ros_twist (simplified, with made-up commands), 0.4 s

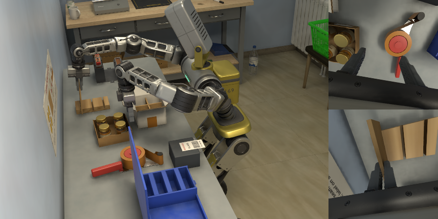R 633 -263 136, 12 0 -99, -99 -3 -12, 6. L 420 200 211, 0 0 -100, 0 100 0, 72. Base. Camera 529 1639 1096, -15 -84 -52, -98 21 -6

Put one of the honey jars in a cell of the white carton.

right_twist: {linear: {x: -0.040, y: -0.005, z: 0.107}, angular: {x: 0.00, y: -0.09, z: 0.00}}
right_gripper: {position: 0.000}
left_twist: {linear: {x: 0.000, y: 0.000, z: 0.000}, angular: {x: 0.00, y: 0.00, z: 0.00}}
left_gripper: {position: 0.072}
cmd_vel: {linear: {x: 0.000, y: 0.000}, angular: {z: 0.000}}
